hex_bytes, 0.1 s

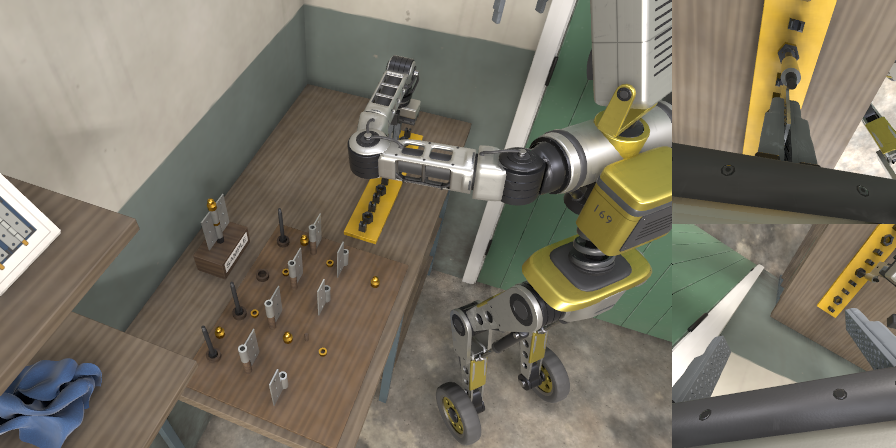R 420 605 1159, 0 100 0, -92 0 -40, 110. L 159 937 1110, 0 100 -1, 93 0 -37, 3. Base. Camera 1082, 0 76 65, 100 0 0

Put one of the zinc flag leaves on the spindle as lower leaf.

8008008008008008000008017FE887800800800FFF800800800
